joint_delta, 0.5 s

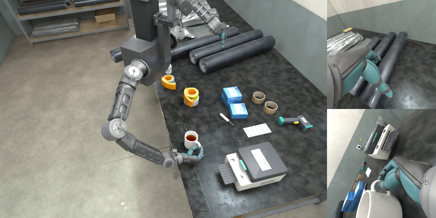R joints 63 72 -110 93 -140 -37 -54, 491 -271 830, 7 100 -6, 95 -9 -30, 3, tips 14 38 124, 20 54 125, 4 58 125, -12 54 121. L joints 43 127 -45 144 -110 84 -38, 309 525 1048, 33 5 -94, 22 -98 2, 96, tips 15 12 123, 21 -106 124, 4 -106 125, -13 -107 122. Torso joints 309. Base. Camera 688 -899 1914, -38 54 -75, 85 52 -5

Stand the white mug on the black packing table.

R490490500487505492497497t516531483i499487495m501489495r500495498 L500499500500500500500500 B500500500
